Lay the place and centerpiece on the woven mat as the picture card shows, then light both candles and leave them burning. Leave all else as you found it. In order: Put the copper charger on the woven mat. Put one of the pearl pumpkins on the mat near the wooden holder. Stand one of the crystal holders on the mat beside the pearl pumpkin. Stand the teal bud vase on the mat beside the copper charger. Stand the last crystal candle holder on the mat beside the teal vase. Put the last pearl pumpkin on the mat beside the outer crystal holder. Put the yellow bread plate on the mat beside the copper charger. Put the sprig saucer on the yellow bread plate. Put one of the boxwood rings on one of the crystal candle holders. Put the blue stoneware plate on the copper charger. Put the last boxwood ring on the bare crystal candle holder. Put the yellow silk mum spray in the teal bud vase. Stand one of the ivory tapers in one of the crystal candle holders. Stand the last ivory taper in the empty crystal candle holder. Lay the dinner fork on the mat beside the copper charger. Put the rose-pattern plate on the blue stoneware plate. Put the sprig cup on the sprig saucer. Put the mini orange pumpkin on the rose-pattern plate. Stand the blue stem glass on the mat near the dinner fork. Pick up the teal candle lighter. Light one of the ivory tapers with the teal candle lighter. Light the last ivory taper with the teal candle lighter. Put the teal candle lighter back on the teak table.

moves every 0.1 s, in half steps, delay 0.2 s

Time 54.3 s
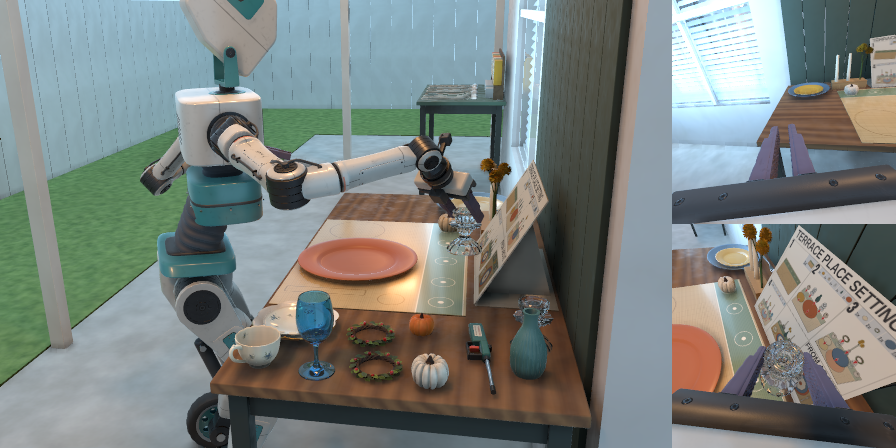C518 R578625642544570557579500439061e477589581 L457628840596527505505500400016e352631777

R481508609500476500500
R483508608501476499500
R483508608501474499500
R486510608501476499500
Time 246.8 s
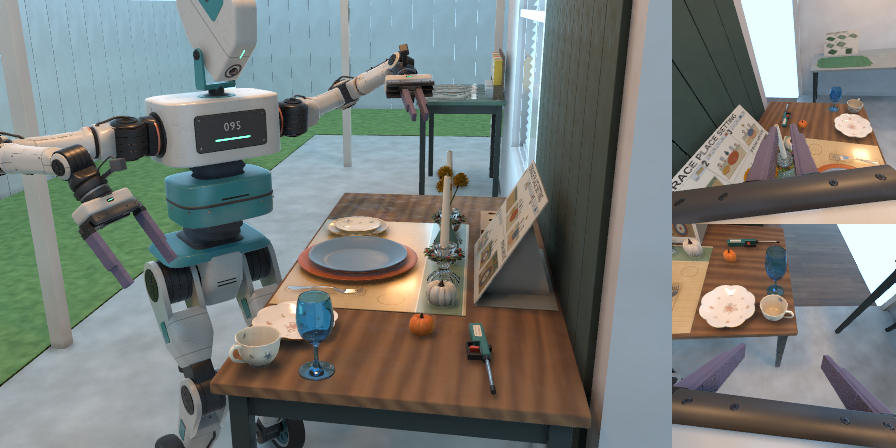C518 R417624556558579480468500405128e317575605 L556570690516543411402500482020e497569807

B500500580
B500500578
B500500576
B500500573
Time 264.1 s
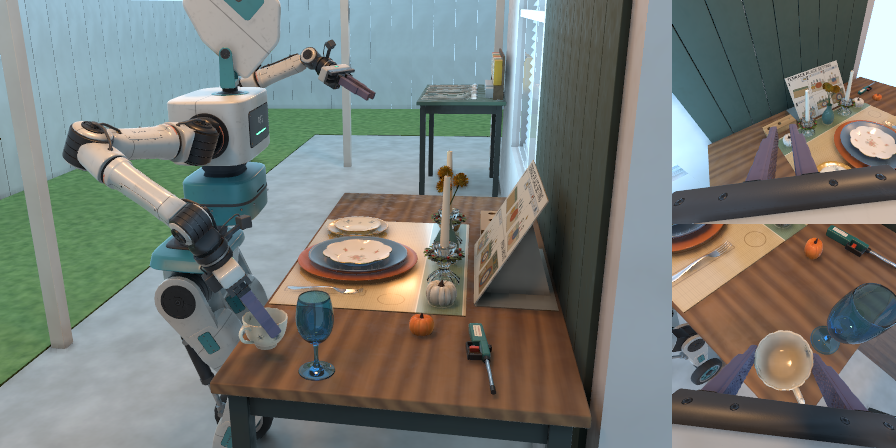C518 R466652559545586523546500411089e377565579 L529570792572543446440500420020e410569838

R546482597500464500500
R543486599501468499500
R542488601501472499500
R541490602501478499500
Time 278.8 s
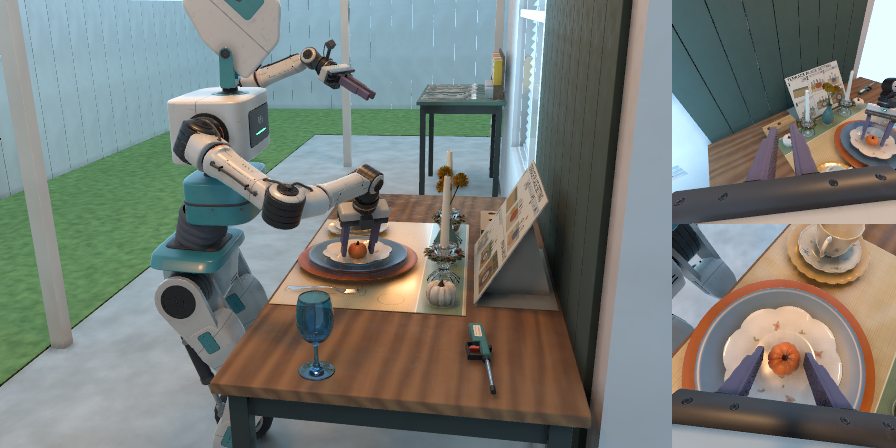C518 R512664685489589545597500523075e471604597 L529570792572543446440500420020e410569838

hold
R501482490
R504462482
R506452473499502499500
R506454464500506497525
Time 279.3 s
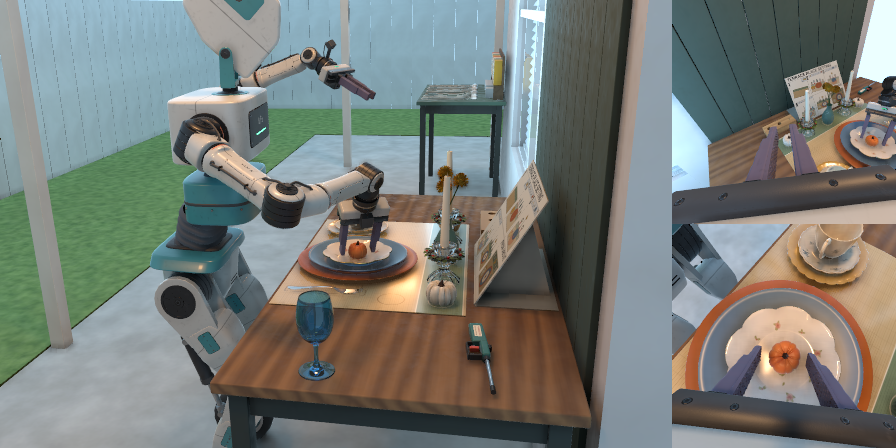C518 R513660683489589545597500523075e471602596 L529570792572543445440500420020e410569838

R507466452501512493500
R510480435503520489500
R511488422505526486500
R509490415505530483500
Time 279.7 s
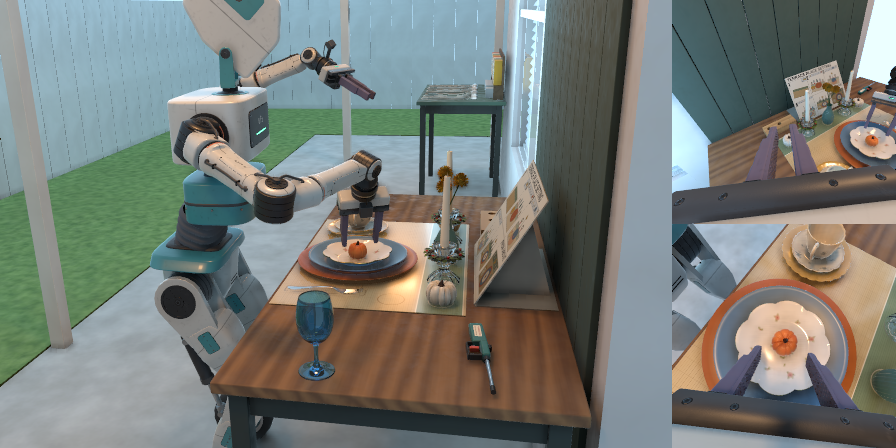C518 R515652672499589546599494514075e463598587 L529570792572543445440500420020e410569838

R508490411505532483500
R508490408504532484500
R505486402504532484500
R498484398504534487500
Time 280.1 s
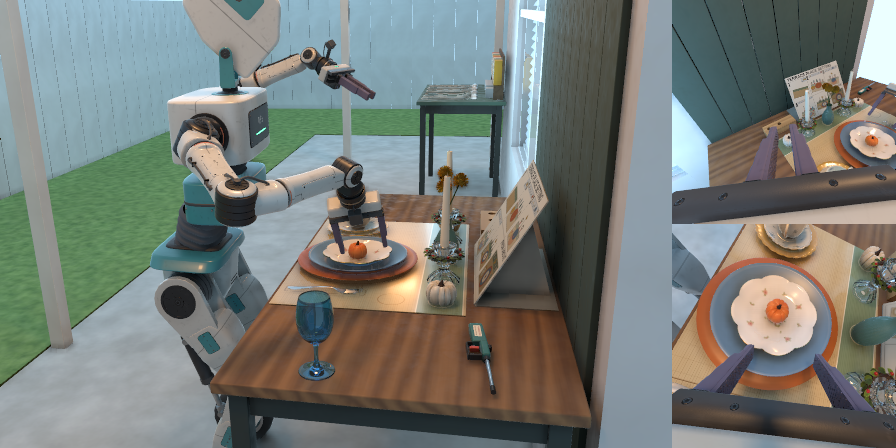C518 R517650652521586547598481490100e444594574 L529570792572543445440500420020e410569838

R492480396503534489500
R488480397503532491500
R482478397503530494500
R478476396503530494500
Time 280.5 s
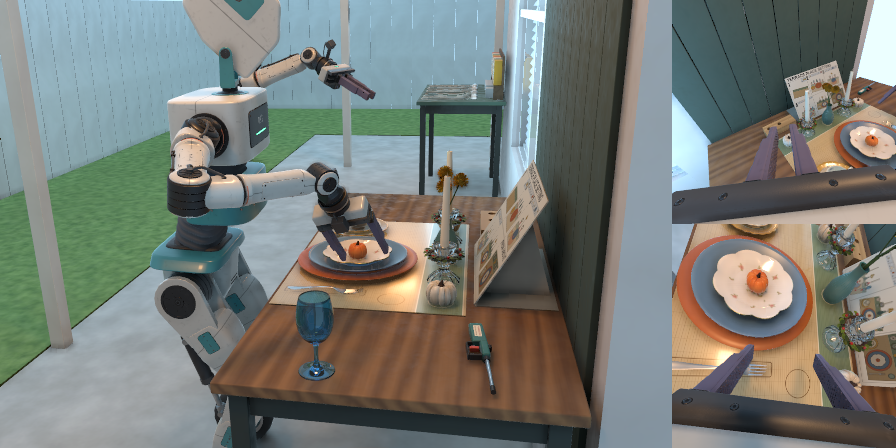C518 R516646630540582541590473465100e422585568 L529570792572543445440500420020e410569838

R476476394501530496500
R475478396501530499500
R475476396503530497500
R473476395503530497500e438464516
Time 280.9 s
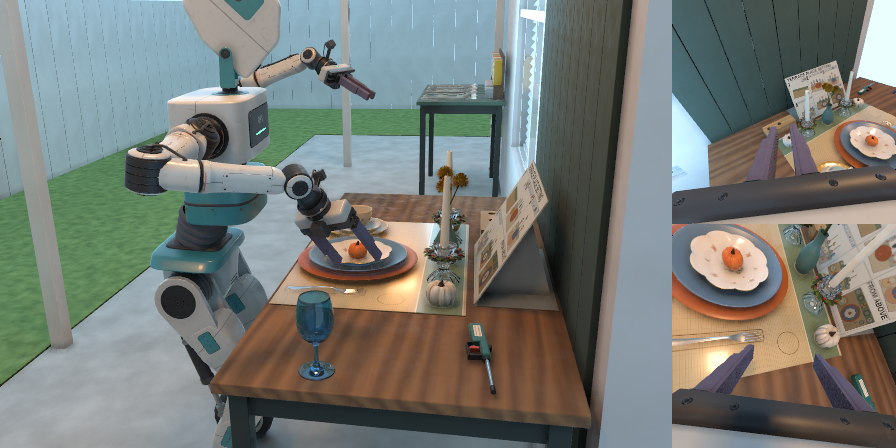C518 R511641607551579532579471445100e404573568 L529570792572543445440500420020e410569838

R472476396501528499500e445472517
R475476396501528499500
R474478397503530497500
R472476396503530497500
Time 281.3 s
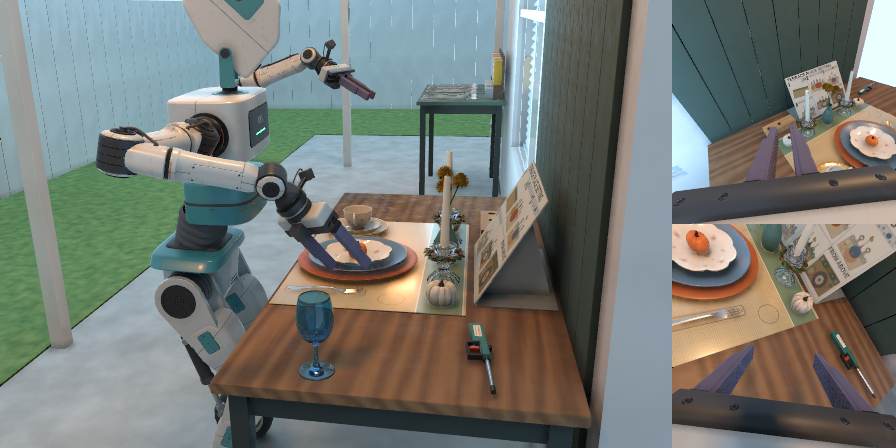C518 R505635584559578522564471429100e392565571 L528570792572543445440500420020e410569838

R468478395503530497500
R465482398506532500500
R460488406510534504500
R454494415513534507500
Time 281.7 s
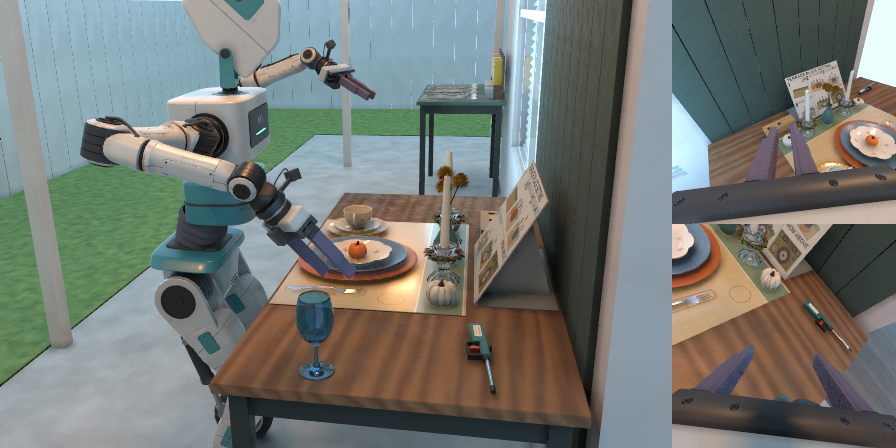C518 R499631563564576511548472416100e386562574 L529570792572543445440500420020e410569838

R452500429517532508500
R449504440520530508500e490502504
R452510452519526509500
R457510461519522509500
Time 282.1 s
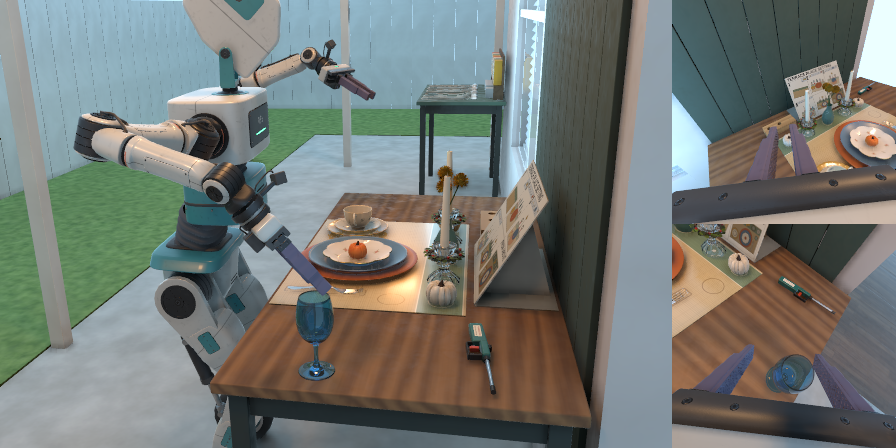C518 R488630544561579504524487404100e382560576 L529570792572543445440500420020e410569838

R464510474517518508500
R477508484511512505500
R490504493
hold
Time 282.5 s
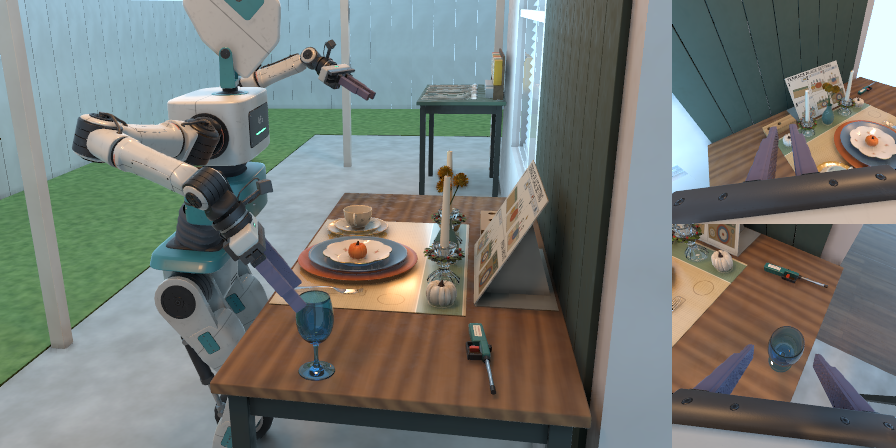C518 R480632538557582506511500401100e382560576 L529570792572543445440500420020e410569838

hold
R510514501
R518530501
R527540501
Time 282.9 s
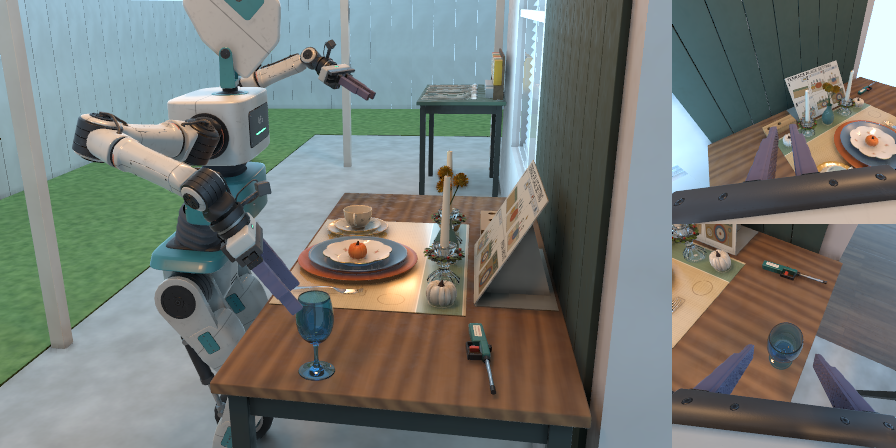C518 R481633538557582506511500401100e383561576 L528570792572543445440500420020e410569838

R530544501
R530546504
R527542504
R521530501
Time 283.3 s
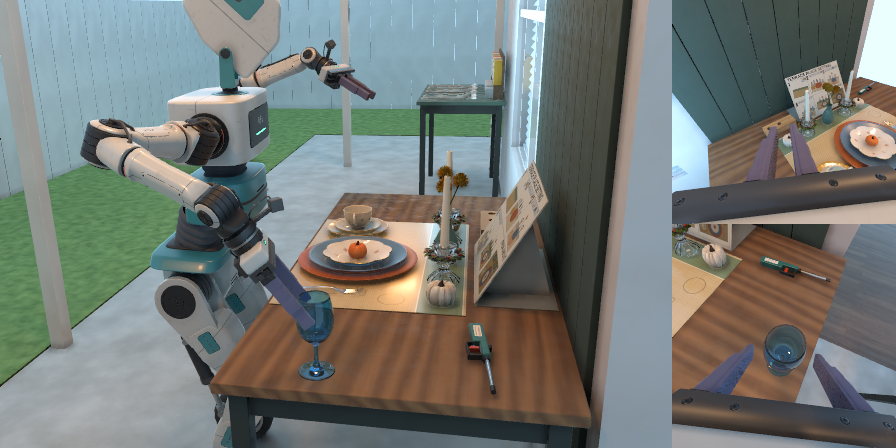C518 R487642538557582506511500401100e389564573 L529570792572543446440500420020e410569838

R513518501500502500470
R507510501
R504506501
hold
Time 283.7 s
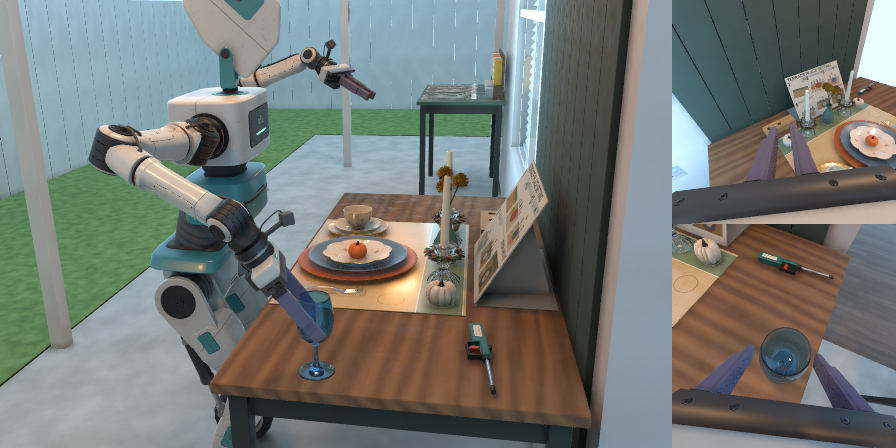C518 R490647539557582506510500400100e392566571 L529570792572543446440500420020e410569838

hold
R500500500500500500496
hold
R500500500500500500495
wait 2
R501480501
R503462506500498500500
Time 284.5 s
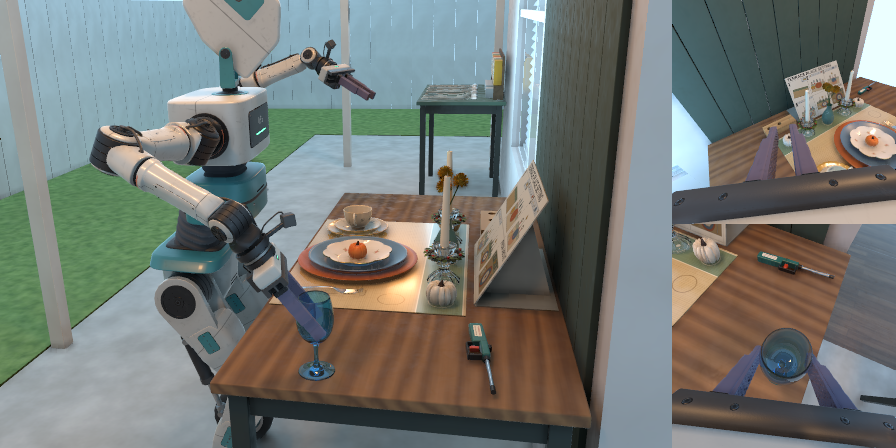C518 R491648539557582506510500400073e392566571 L529570792572543446440500420020e410569838

R512466528500496500500
R525480552500492500500
R539488575500488500500
R546492591500484500500
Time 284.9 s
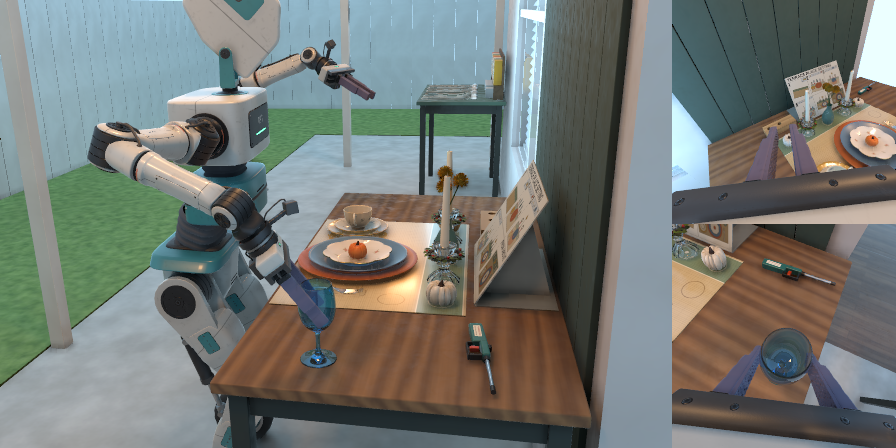C518 R493642545557582508513500401073e391564572 L529570792572543446440500420020e410569838

R549494596501482499500
R550494595501480499500
R552494596501480499500
R552492596500480500500
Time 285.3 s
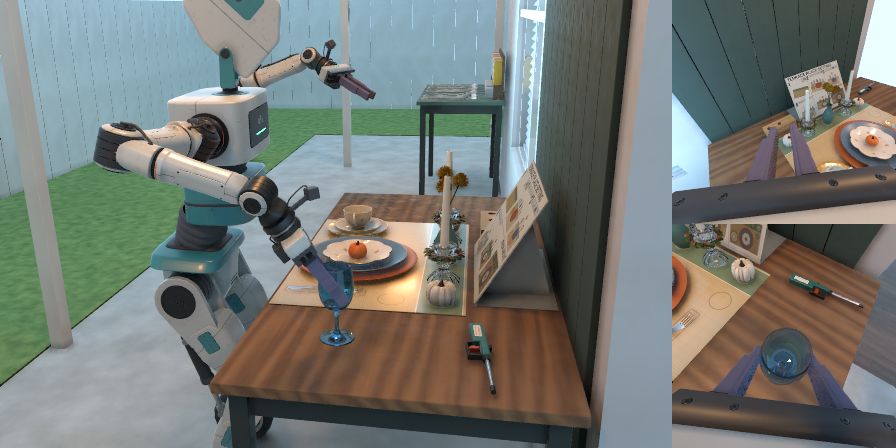C518 R504640565555582515526500403073e396566570 L529570792572543446440500420020e410569838

R550492595500478500500
R550492595501478499500
R550494595501478499500
R550494595501476499500
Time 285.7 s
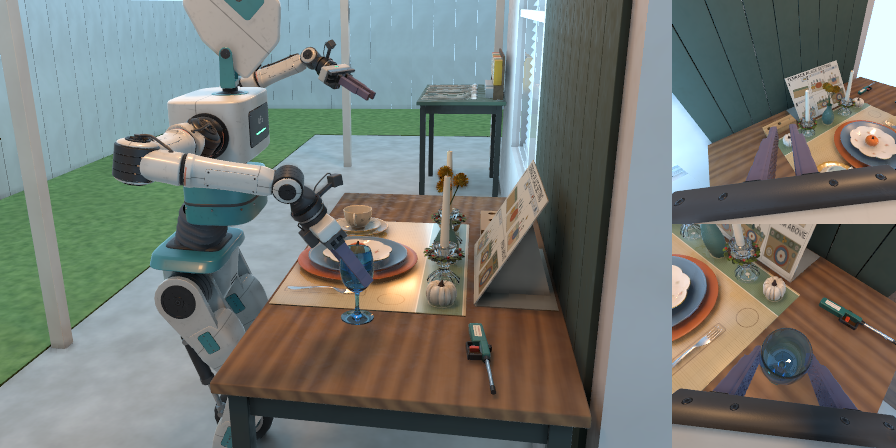C518 R515639586552582524541500409073e405573568 L529570792572543446440500420020e410569838

R550498595501474499500
R550502595501472499500e582544504
R547504589501470499500
R543504580499470499500
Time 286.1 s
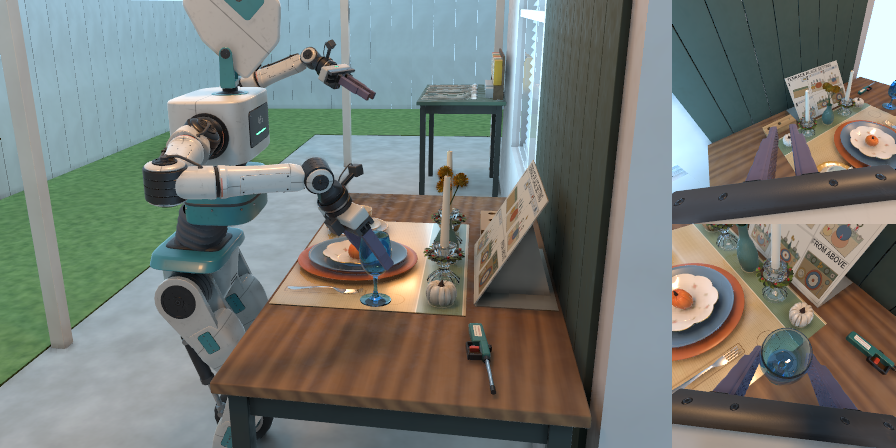C518 R525639607546582534558501419073e421584567 L529570792572543446440500420020e410569838

R530508559500476500500
R519504538501484499500
R509502517501492499500
hold
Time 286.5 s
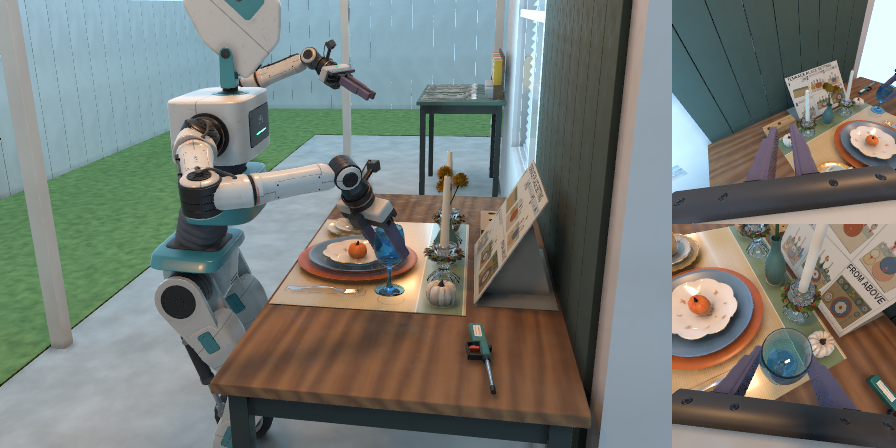C518 R533640621540582542572501431073e434590570 L529570792572543446440500420020e410569838

hold
hold
R499514499
R500530500
R500530500
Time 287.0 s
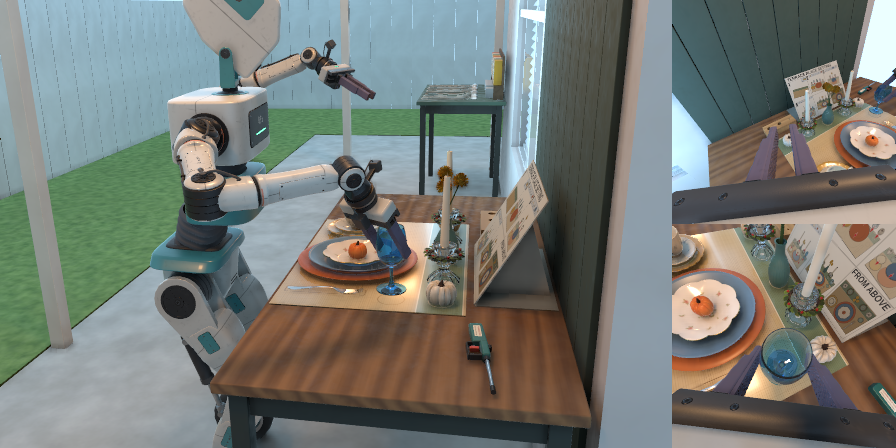C518 R533641621540582542573500431073e434590570 L529570792572543446440500420020e410569838

R500522500499500501525
hold
R499502501
hold
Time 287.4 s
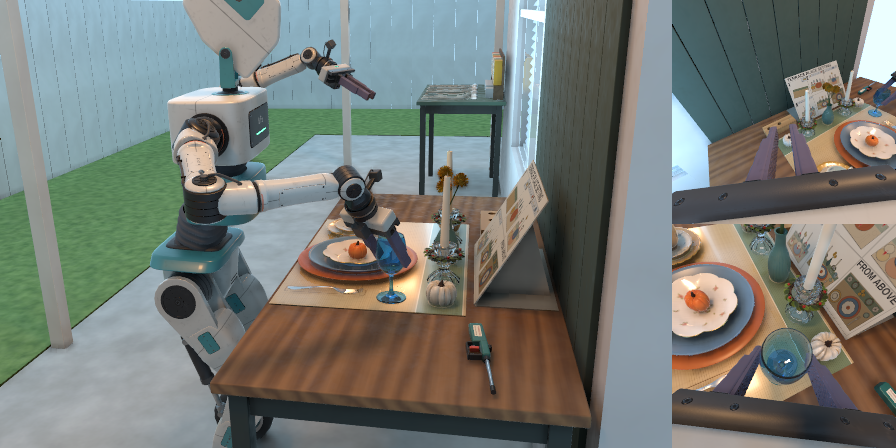C518 R533647621539582542573500431073e435592571 L529570792572543446440500420020e410569838

hold
hold
hold
hold
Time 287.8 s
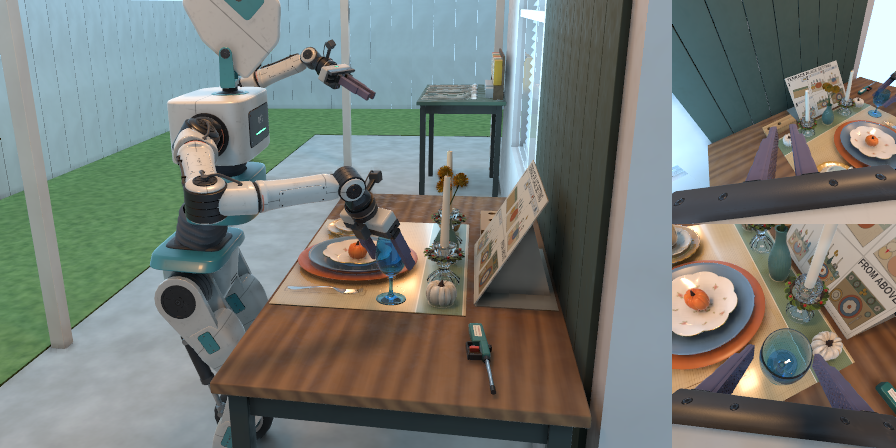C518 R533646621539582542573500431098e435592571 L529570792572543446440500420020e410569838

R491484492
R485468483
R480456478
R477454475
R479462464500504497500
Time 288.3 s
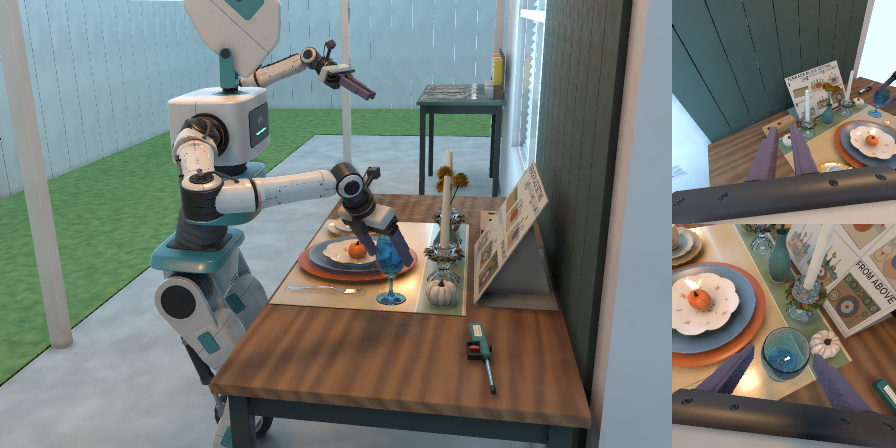C518 R531642619539582542573500431098e431589569 L529570792572543445440500420020e410569838

R483476454501510496520
R491496437503520494500
R502512422504528493500
R518518415504532490500
